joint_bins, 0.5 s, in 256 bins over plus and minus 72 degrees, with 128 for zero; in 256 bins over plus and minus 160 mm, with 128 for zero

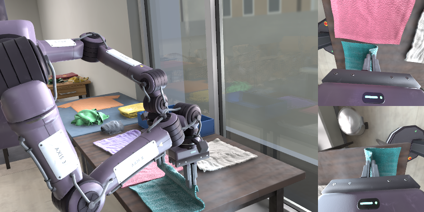R joints 12 -4 -14 96 -2 -108 -73, 492 -111 84, 1 0 -100, -100 0 -1, 4. L joints 91 21 -115 86 -66 2 66, 493 89 83, 0 0 -100, 100 0 0, 4. Torso joints 786. Base. Camera 57 -850 544, 42 87 -25, 89 -45 -8

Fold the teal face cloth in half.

113 132 123 143 129 129 131 0 127 134 126 146 131 119 139 0 124 128 128 128
